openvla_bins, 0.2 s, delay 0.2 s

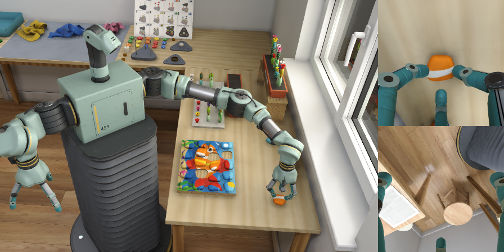R -473 224 1166, -2 78 63, 89 -27 36, 142, tips 0 -82 147, 71 41 147, -71 41 147. L 370 270 1477, 0 79 62, -98 14 -17, 39, tips 0 27 146, 24 -14 147, -24 -14 147. Base. Camera 1181, 2 -78 -63

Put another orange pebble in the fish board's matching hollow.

128 128 128 128 128 128 255 128 128 128 128 128 128 128 128 128 128 136 135 129 125 129 107 128 132 128 130 126 128 125 126 128 128 128 128
